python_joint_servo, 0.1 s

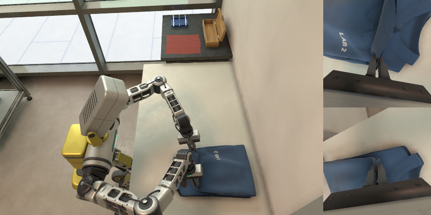R joints 113 25 -117 99 -92 77 163, 497 -134 869, 29 -21 -93, -96 -1 -30, 6. L joints 91 33 -89 101 -98 69 -23, 495 49 871, 28 -29 -91, -96 -1 -29, 8. Torso joints 297. Base. Camera 409 -516 1959, -7 62 -78, 100 4 -6
right.servo_j([1.976, 0.438, -2.044, 1.735, -1.610, 1.339, 2.852])
right.gripper.move(0.006)
left.servo_j([1.586, 0.581, -1.553, 1.762, -1.711, 1.208, -0.398])
left.gripper.move(0.008)
torso.move(0.297)
base.move(0.000, 0.000, 0.000)

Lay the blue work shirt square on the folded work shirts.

right.servo_j([1.966, 0.432, -2.048, 1.732, -1.606, 1.342, 2.850])
right.gripper.move(0.004)
left.servo_j([1.585, 0.579, -1.571, 1.757, -1.703, 1.196, -0.400])
left.gripper.move(0.006)
